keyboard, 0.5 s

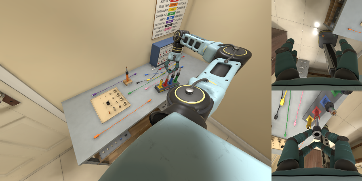R 252 416 543, -9 97 -24, 92 -1 -39, 17, tips 19 -16 130, 19 17 131, -19 6 127, -19 -6 127. L -433 290 -79, 0 100 0, 62 0 78, 112, tips 19 66 131, 19 -66 131, -19 -66 131, -19 66 131. Base. Head -52 50. Camera 618, 0 76 65, 100 0 0

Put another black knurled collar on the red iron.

R> f17 x14
